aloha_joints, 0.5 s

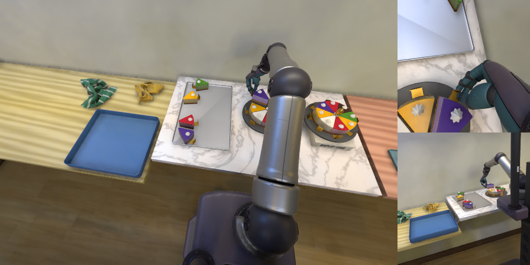R joints 4 65 -5 43 18 63 -57, 723 -26 89, -25 -26 -93, 66 66 -36, 0, tips 15 41 124, 23 53 125, 6 53 125, -10 43 56, -22 42 51. Torso joints 728. Base. Camera 12 164 739, 53 8 -85, 15 -99 0
[0.062, 1.135, -0.080, 0.745, 0.319, 1.097, -0.995, 0.00, 0.015, 0.041, 0.124, 0.023, 0.053, 0.125, 0.006, 0.053, 0.125, -0.010, 0.043, 0.056, -0.022, 0.042, 0.051, 0.728, 0.000, 0.000, 0.000]

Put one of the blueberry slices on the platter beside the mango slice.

[0.062, 1.163, -0.070, 0.770, 0.315, 1.037, -1.034, 0.00, 0.016, 0.058, 0.118, 0.022, 0.046, 0.122, 0.006, 0.047, 0.122, -0.011, 0.043, 0.056, -0.022, 0.042, 0.051, 0.728, 0.000, 0.000, 0.000]
